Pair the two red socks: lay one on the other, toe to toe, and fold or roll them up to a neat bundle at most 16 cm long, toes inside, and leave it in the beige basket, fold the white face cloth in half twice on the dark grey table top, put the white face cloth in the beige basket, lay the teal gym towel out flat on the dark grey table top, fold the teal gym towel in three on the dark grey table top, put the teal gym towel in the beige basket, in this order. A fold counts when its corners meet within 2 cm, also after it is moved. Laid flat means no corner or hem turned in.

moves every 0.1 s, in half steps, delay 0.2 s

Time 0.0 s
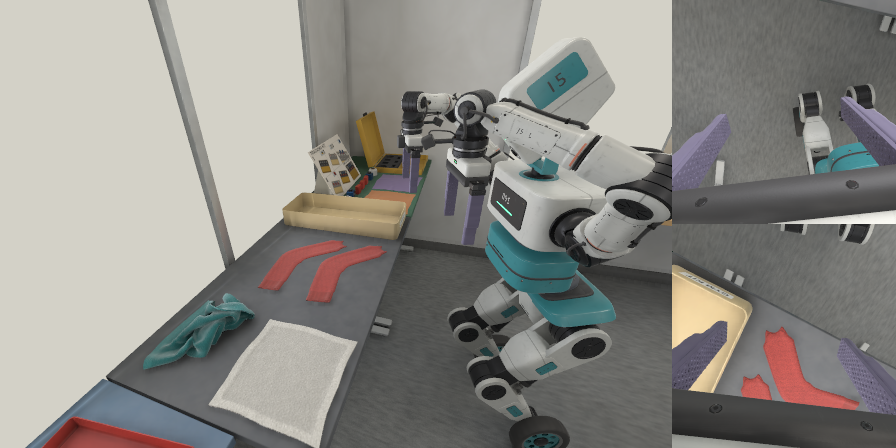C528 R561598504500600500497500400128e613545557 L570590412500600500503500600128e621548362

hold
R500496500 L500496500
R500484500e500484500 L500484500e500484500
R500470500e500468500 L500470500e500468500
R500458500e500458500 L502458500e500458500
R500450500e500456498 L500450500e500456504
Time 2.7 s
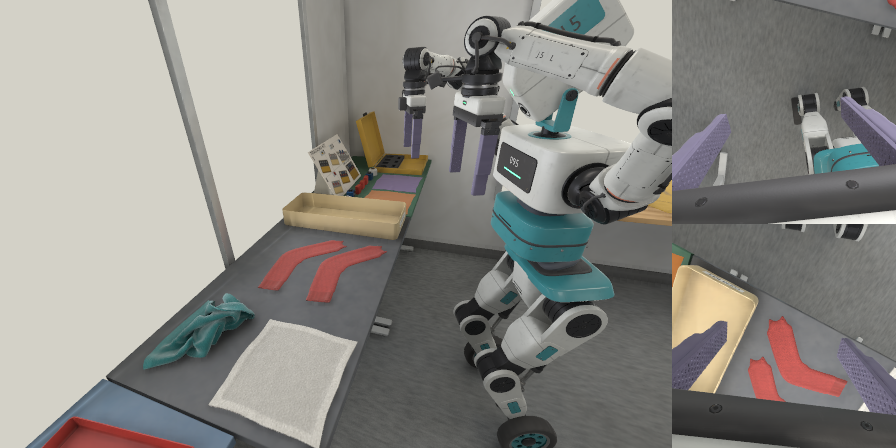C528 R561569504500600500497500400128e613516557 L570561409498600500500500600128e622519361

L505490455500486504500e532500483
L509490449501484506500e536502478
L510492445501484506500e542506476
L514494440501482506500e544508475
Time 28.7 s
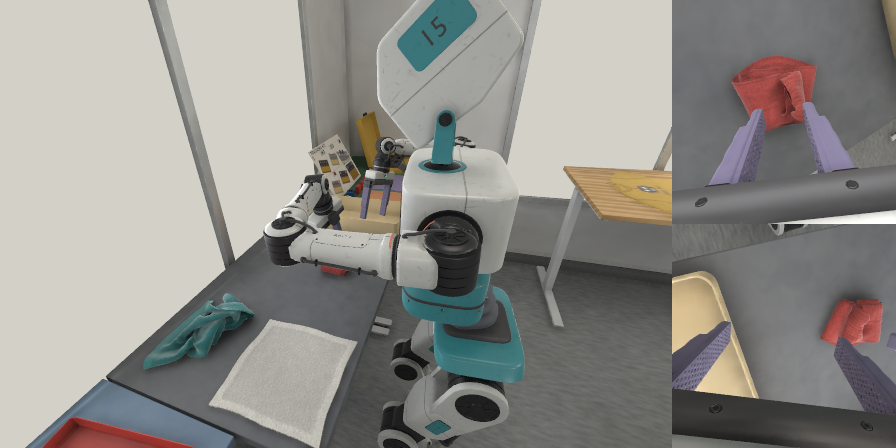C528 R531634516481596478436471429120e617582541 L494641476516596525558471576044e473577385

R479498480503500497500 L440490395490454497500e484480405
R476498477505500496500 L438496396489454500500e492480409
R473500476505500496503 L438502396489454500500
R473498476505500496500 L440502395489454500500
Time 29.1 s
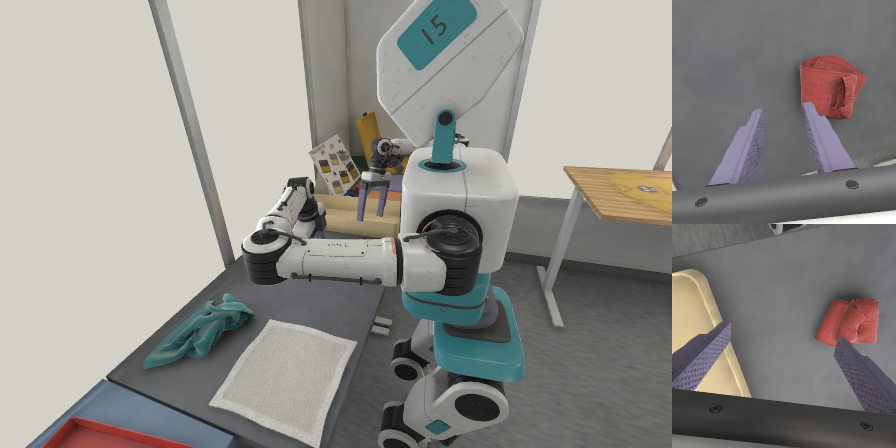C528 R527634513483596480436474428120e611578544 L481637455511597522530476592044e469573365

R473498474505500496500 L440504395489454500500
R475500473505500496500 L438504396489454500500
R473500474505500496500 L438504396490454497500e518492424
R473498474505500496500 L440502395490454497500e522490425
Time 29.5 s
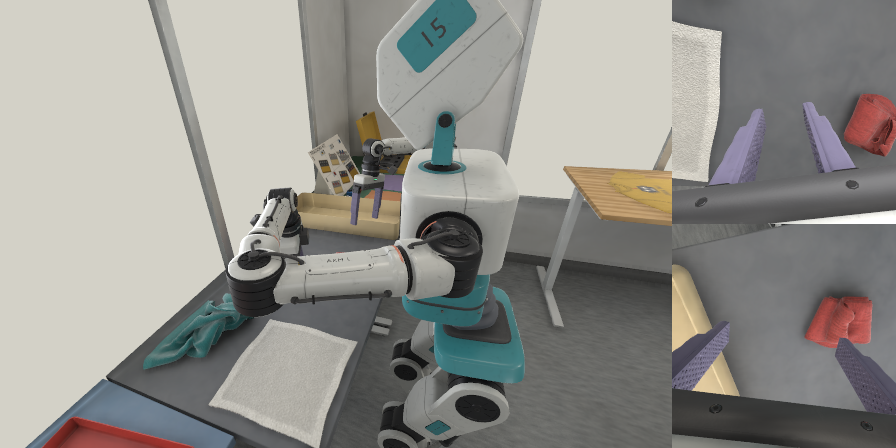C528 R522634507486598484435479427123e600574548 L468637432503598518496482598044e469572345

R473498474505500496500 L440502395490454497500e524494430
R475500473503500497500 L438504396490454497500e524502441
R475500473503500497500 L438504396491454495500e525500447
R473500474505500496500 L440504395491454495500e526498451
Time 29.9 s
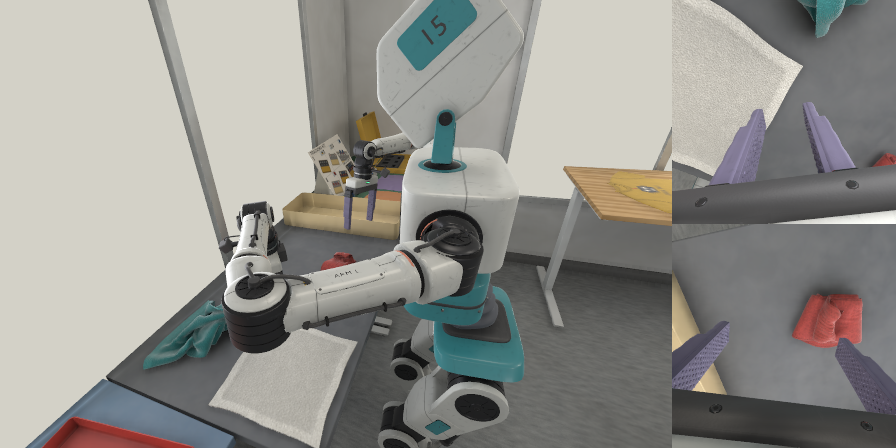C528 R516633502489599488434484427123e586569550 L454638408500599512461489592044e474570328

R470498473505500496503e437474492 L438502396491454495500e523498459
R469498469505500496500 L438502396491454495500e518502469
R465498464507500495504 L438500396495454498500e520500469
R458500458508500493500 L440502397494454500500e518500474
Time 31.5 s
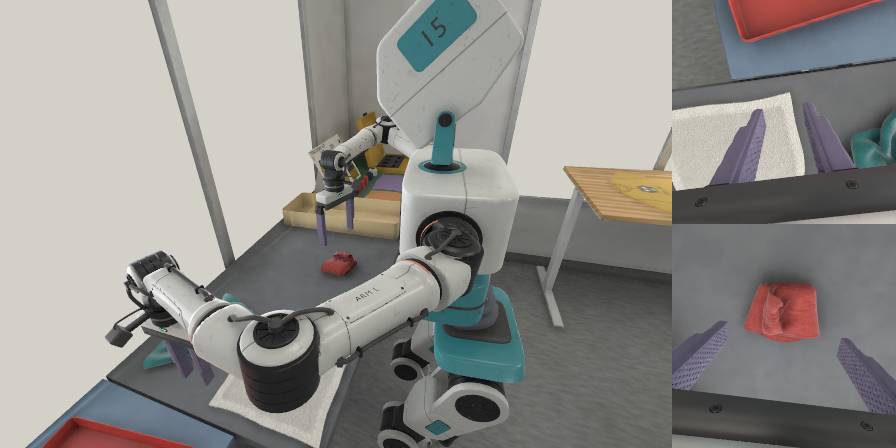C528 R497635483500600500433500426127e545558540 L423639356500600500406500535044e484571311

R496580495e481528495
R496574495
R499564496
R501554497
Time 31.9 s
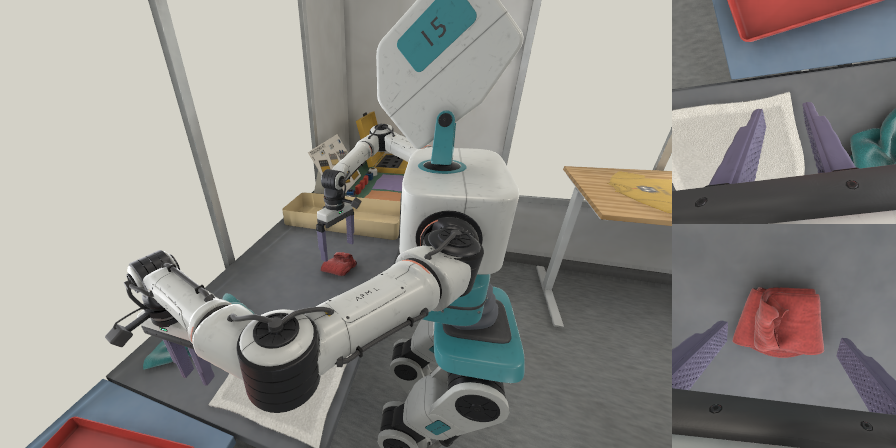C528 R496651482500600500433500426127e541564539 L423639356500600500406500535044e484570311

R500544500
R500536500500500500472
hold
R500502500500500500460
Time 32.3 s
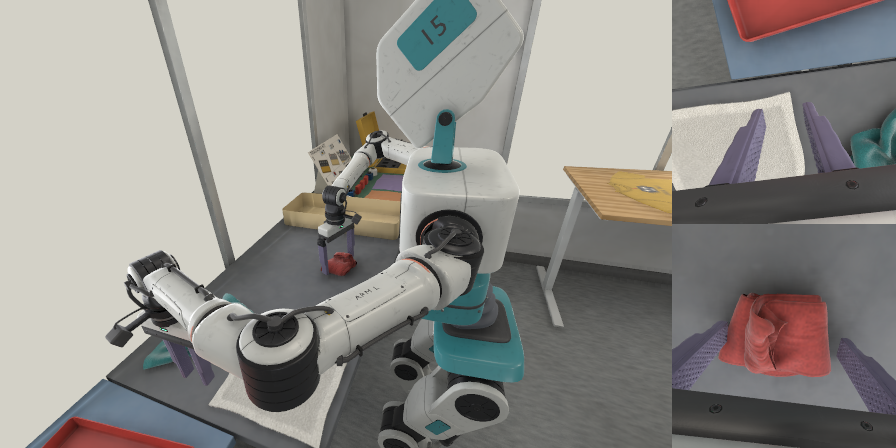C528 R496663481500600500433500426127e539570538 L423639356500600500406500535044e484570311

R500496500500500500460
R500496500501500502460
R500496500501500502490
R498498501500500500490
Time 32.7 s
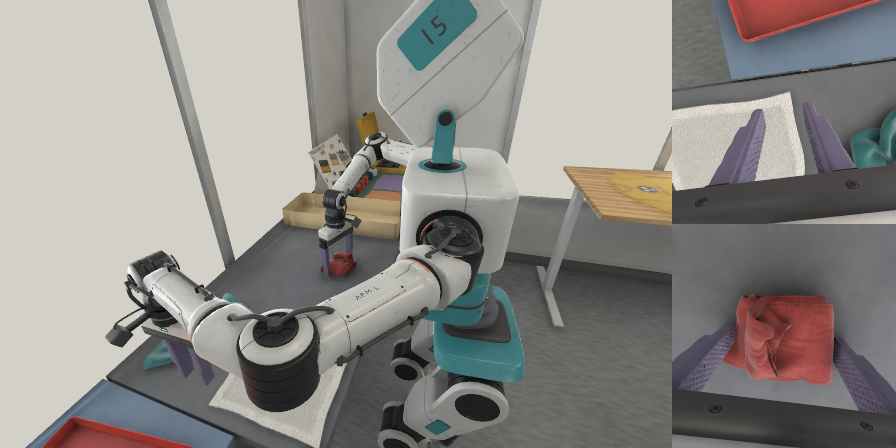C528 R496665481500600500433500426089e538571537 L423639356500600500406500535044e484570311

R498500501498500501490
R500500500498500501490
R502500499500500500490
R500500500500500500490
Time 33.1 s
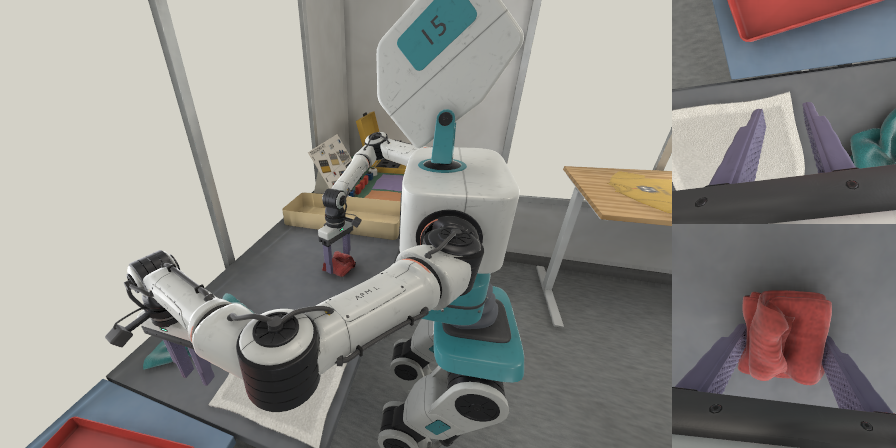C528 R496665481500600500433500426082e538571537 L423639356500600500406500535044e484570311

R500500500500500500490
R500500500500500500490
R500500500500500500490
R500500500500500500490
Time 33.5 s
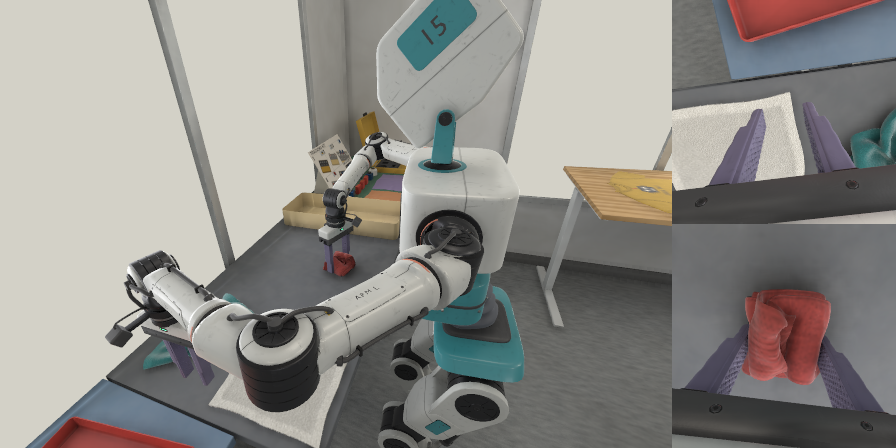C528 R496665481500600500433500426075e539571538 L423639356500600500406500535044e484570311

R500500500500500500490
R500500500500500500490
R500500500500500500493
hold
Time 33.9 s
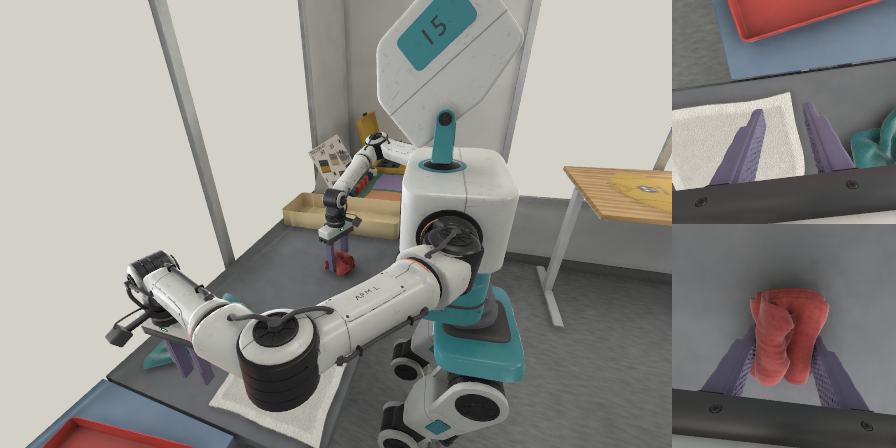C528 R496665481500600500433500426055e539571538 L423639356500600500406500535044e484570311

R500500500500500500497
hold
hold
hold
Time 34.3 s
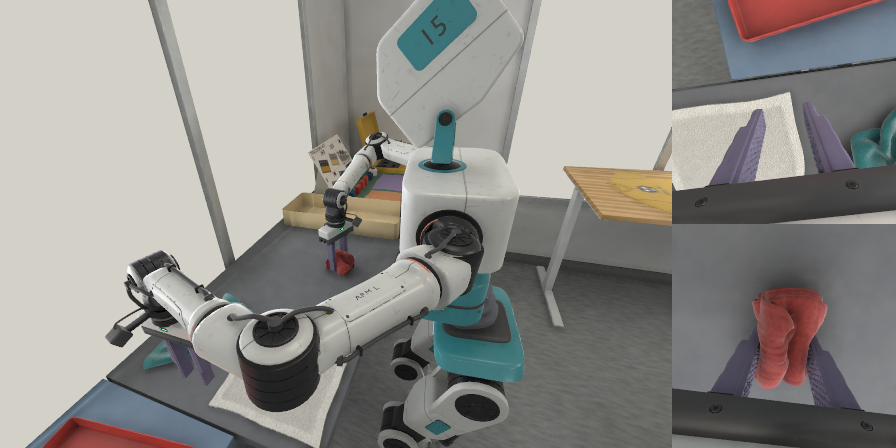C528 R496664481500600500433500426046e539571538 L423639356500600500406500535044e484570311

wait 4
R497474510502502499500
R495446521
R491424527501504502503
R490412534501508504500e533458513
R487410548504514505500e540458514
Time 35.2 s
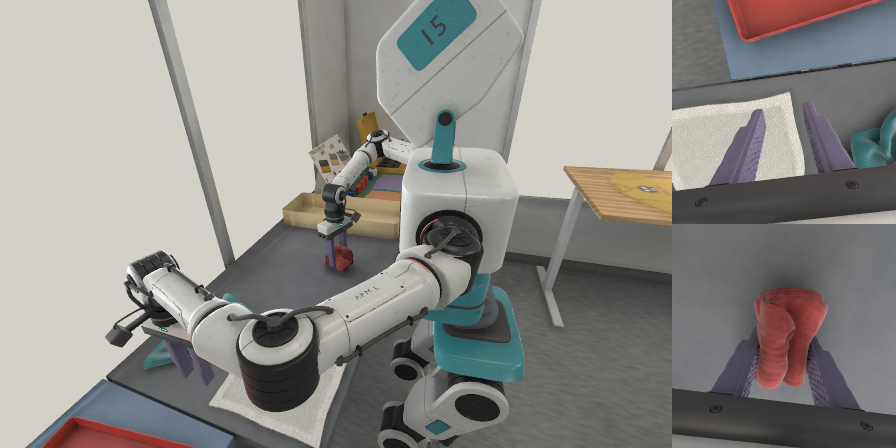C528 R495659483500600501432500426046e540568539 L423639356500600500406500535044e484570311

R482418563504520505500e545468517
R476436582503530507503e548484518
R472452599504540509497e548492518
R469468609504546511500e543500516
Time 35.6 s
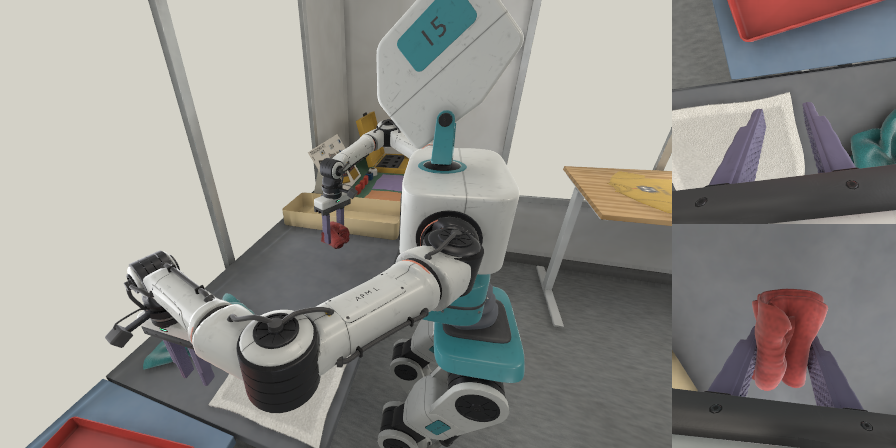C528 R492640494496600503425499434049e550560542 L423639356500600500406500535044e484571311

R466476612504548511500e535502512
R467484614504546511500e527504509
R468488611506544510500e519502505
R468494609505540513500
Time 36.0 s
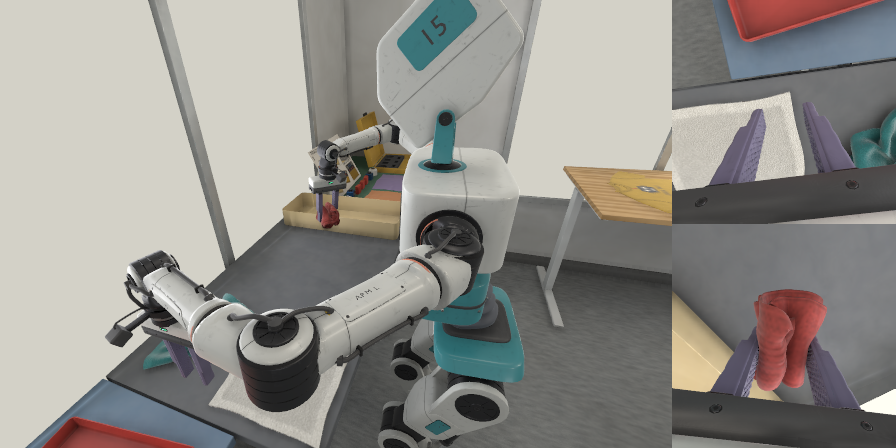C528 R485631519489599508406493466046e561560546 L423639356500600500406500535044e484570311

R469502607503536514500
R471510606503534514500
R469512602503532514500
R468512600503530514500
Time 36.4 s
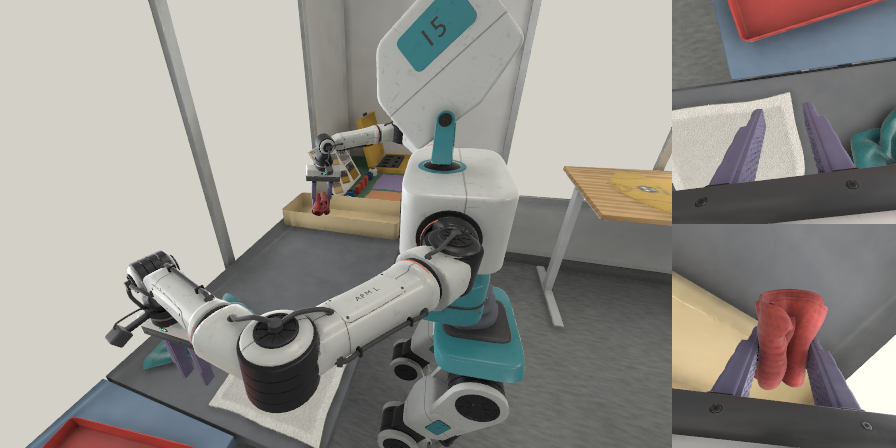C528 R479630541484598513401486491046e563561547 L423639356500600500406500535044e484571311

R468512600503530514500
R470514600503530514500
R471514595505528513500e478502494
R475510579506524510500e480504493
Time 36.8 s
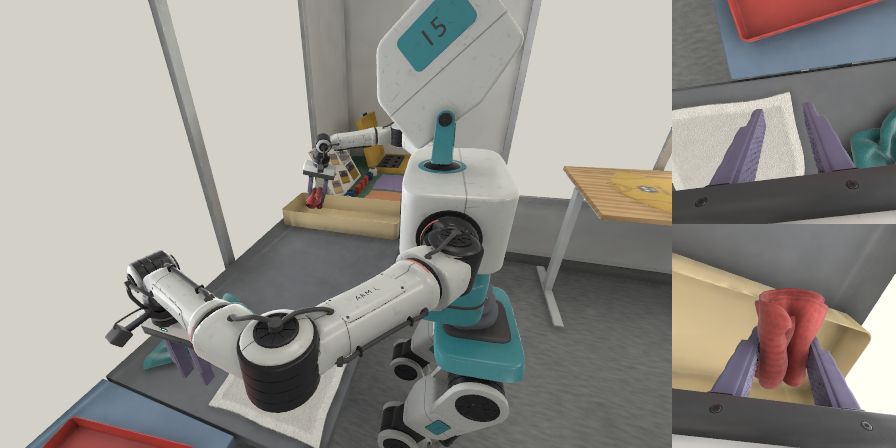C528 R472633563479596519404476515046e561564547 L423639356500600500406500535044e484571311

R481506555506518509500e481506495
R489504528
R495500509
R498498501501500502500
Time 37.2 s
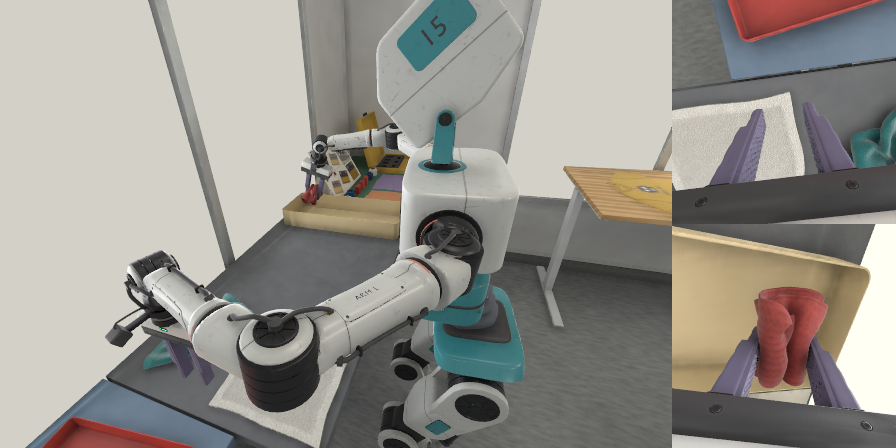C528 R467636580476594526410468531046e557566546 L423639356500600500406500535044e484570311

hold
hold
hold
hold
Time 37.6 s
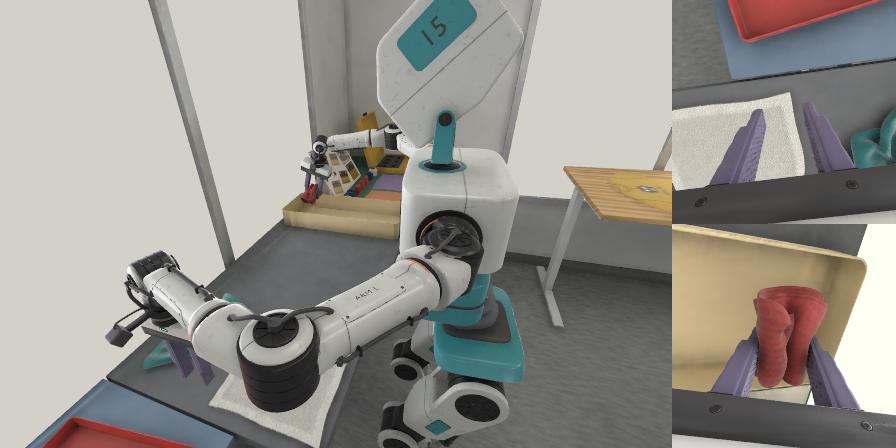C528 R467636582475593526411467532046e556566546 L423639356500600500406500535044e484570311

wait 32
R494522507
R488546513
R485560517
R483560517
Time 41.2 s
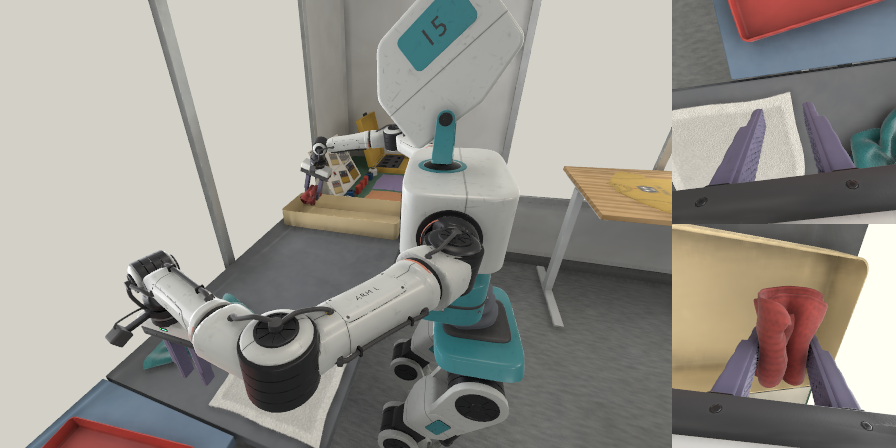C528 R466639582475593526411467532046e556566546 L423639356500600500406500535044e484570311

R483562517
R483562517
R485554517
R487542511500500500524
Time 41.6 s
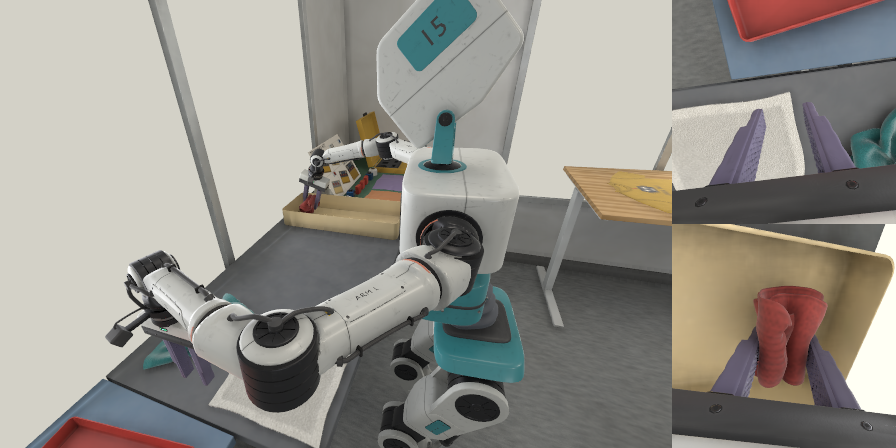C528 R462653586475593526411468532046e549573543 L423639356500600500406500535044e484570311

R494520507
R499498503501500502540
R499486503501500502534
R500484500
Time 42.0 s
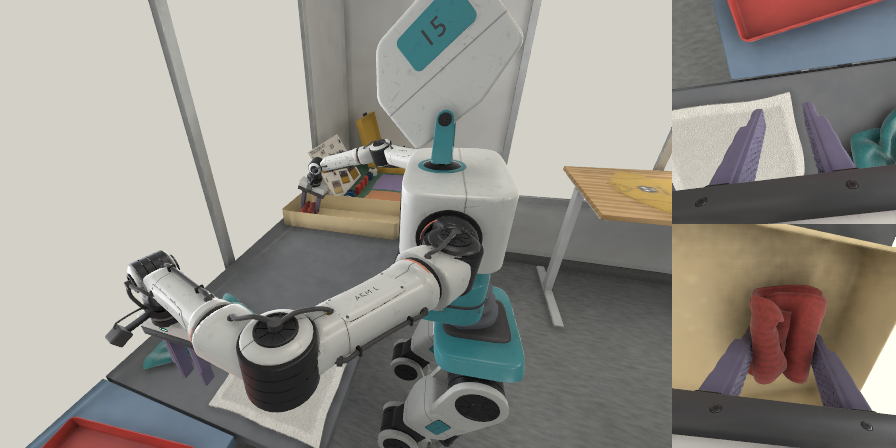C528 R460660588476593526411468532069e543578540 L423639356500600500406500535044e484570311

R506474493
R513460489
R517440483
R518428480
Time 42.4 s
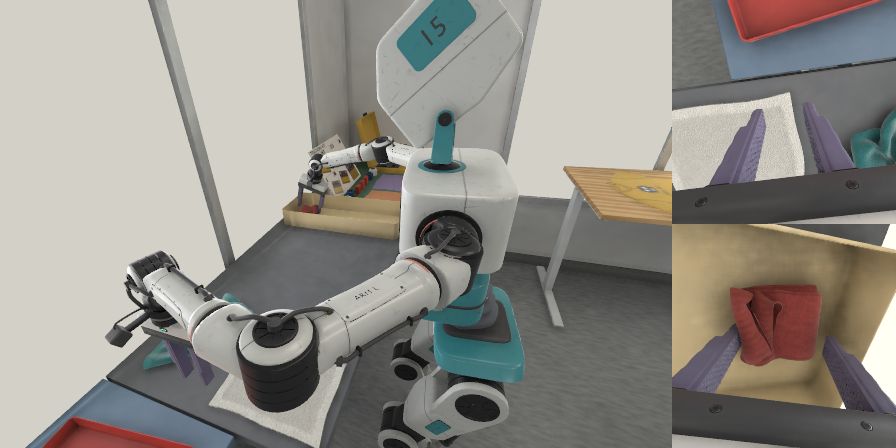C528 R461655588475593526411467532092e545576541 L423639356500600500406500535044e484570311

R520424479
R520430479e530466510
R515444483e521468505
R510460487e514482503
